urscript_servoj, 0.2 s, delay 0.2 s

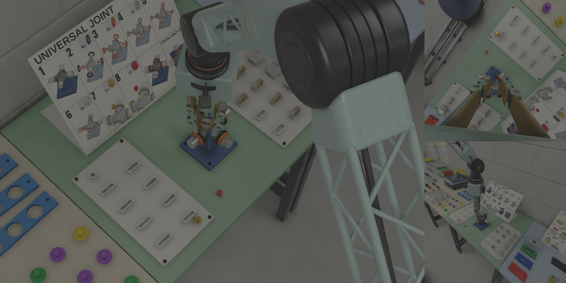R joints 23 44 95 -2 40 37, 792 -324 166, 0 -2 -100, 85 52 -1, 31. Torso joints 166. Base. Camera 293 255 1359, 33 -40 -86, -74 -68 3
servoj([0.3952, 0.7663, 1.6617, -0.0270, 0.7031, 0.6439])
rq_move(210)
set_torso([0.166])
set_base([0.000, 0.000, 0.0000])

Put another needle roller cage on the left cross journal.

servoj([0.3210, 0.8053, 1.6854, 0.0037, 0.6527, 1.1780])
rq_move(223)
set_base([0.000, 0.000, -0.0001])
